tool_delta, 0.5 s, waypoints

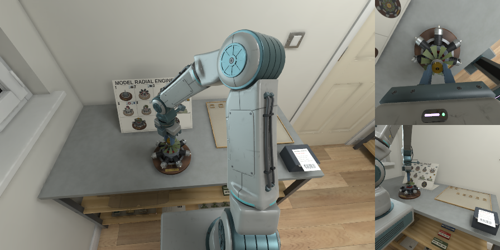R -83 617 463, 0 100 -1, 79 -1 -62, 26. Base. Head -5 48. Camera 767, 0 74 67, 100 0 0

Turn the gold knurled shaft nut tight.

R502499499501500623490 B500500500 E500500
